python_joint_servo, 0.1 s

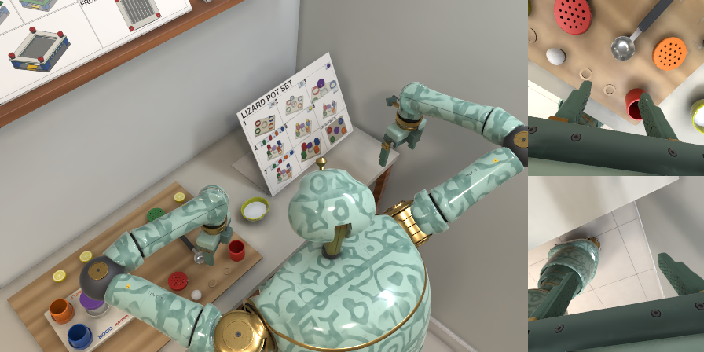R joints 40 130 -26 124 152 -94 39, 305 -458 185, -1 0 -100, 0 -100 0, 110. L joints 109 37 -89 127 134 -113 161, 386 124 94, 2 3 -100, 56 -83 -1, 65. Torso joints 259. Base. Camera -231 405 1199, 52 -37 -77, -58 -81 0
right.servo_j([0.691, 2.264, -0.459, 2.157, 2.652, -1.641, 0.686])
right.gripper.move(0.110)
left.servo_j([1.905, 0.643, -1.558, 2.216, 2.343, -1.969, 2.815])
left.gripper.move(0.065)
torso.move(0.259)
base.move(0.000, 0.000, 0.000)

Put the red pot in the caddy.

right.servo_j([0.693, 2.265, -0.460, 2.156, 2.655, -1.642, 0.685])
left.servo_j([1.872, 0.498, -1.535, 2.141, 2.329, -1.956, 2.807])
